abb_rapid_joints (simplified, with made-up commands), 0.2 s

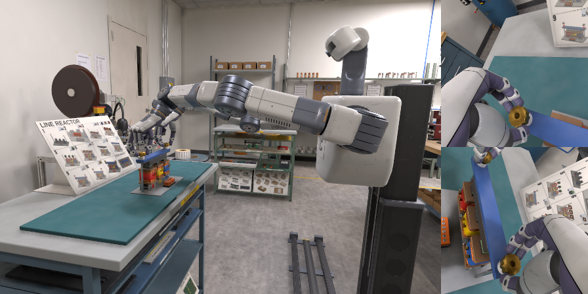R joints 84 16 -53 44 76 -77 -28, 747 -120 1027, 0 -1 -100, 64 77 -1, 26, tips 14 26 125, 24 67 125, 6 67 125, -10 40 66, -22 40 59. L joints 105 0 -111 41 78 -84 86, 749 91 1028, 0 0 -100, -70 -71 0, 25, tips 15 -28 125, 24 -68 126, 6 -67 125, -10 -40 66, -21 -40 59. Torso joints 647. Base. Camera 277 977 1223, 20 -96 -18, -98 -21 2
T_ROB_R: MoveAbsJ [84.2,15.7,-52.7,43.9,76.3,-77.2,-28.3], v10, fine, tool0;
T_ROB_R: g_MoveTo 25.8;
T_ROB_R: Set_thumb [14.1,26.3,124.8];
T_ROB_R: Set_index [24.1,67.1,125.4];
T_ROB_R: Set_middle [5.9,66.9,125.4];
T_ROB_R: Set_ring [-10.1,40.2,65.7];
T_ROB_R: Set_little [-21.6,39.6,59.0];
T_ROB_L: MoveAbsJ [104.7,0.3,-111.1,41.4,78.3,-84.2,85.9], v10, fine, tool0;
T_ROB_L: g_MoveTo 24.9;
T_ROB_L: Set_thumb [15.3,-27.6,124.8];
T_ROB_L: Set_index [23.7,-67.6,125.7];
T_ROB_L: Set_middle [6.2,-67.4,125.4];
T_ROB_L: Set_ring [-9.8,-40.0,66.1];
T_ROB_L: Set_little [-21.5,-39.5,59.2];
Set_torso [647.1];
Set_base [0.0,0.0,0.0];

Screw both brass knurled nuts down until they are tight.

T_ROB_R: MoveAbsJ [82.8,18.7,-55.9,54.3,67.5,-74.4,-4.9], v300, fine, tool0;
T_ROB_R: g_MoveTo 6.8;
T_ROB_R: Set_thumb [18.2,55.4,113.7];
T_ROB_R: Set_index [22.1,54.8,121.3];
T_ROB_R: Set_middle [5.9,55.6,120.4];
T_ROB_R: Set_ring [-10.1,40.2,62.7];
T_ROB_R: Set_little [-20.6,39.5,56.4];
T_ROB_L: MoveAbsJ [105.8,7.7,-109.2,52.3,77.1,-75.7,76.1], v300, fine, tool0;
T_ROB_L: g_MoveTo 6.3;
T_ROB_L: Set_thumb [18.3,-56.4,112.2];
T_ROB_L: Set_index [22.1,-54.5,120.6];
T_ROB_L: Set_middle [5.7,-53.4,119.0];
T_ROB_L: Set_ring [-9.9,-40.0,63.1];
T_ROB_L: Set_little [-21.0,-39.5,56.7];
Set_base [0.0,-0.1,0.0];
